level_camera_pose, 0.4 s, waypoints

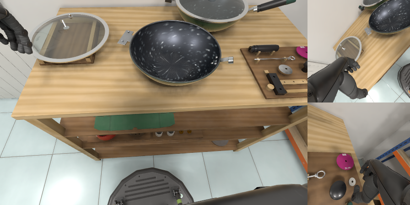R 649 389 408, 0 100 0, 66 0 75, 24, tips 16 19 106, 16 74 108, 6 43 74, -10 40 66, -21 39 60. L -299 232 246, -5 96 -26, -17 -26 -95, 67, tips 15 -6 124, 21 -88 126, 4 -87 125, -12 -88 122, -27 -87 110. Base. Head -10 52. Camera 435, 2 86 51, 100 -2 0
R662597352500600500566500575024t500500500i500500500m500500500r500500500l500500500 L425558312495596474483474405067t500500500i500500500m500500500r500500500l500500500 B500500500 E500500

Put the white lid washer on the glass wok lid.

R662600352500600500566500575024t500501500 L425558312496596474483474405067t500499500i500499500l499497498
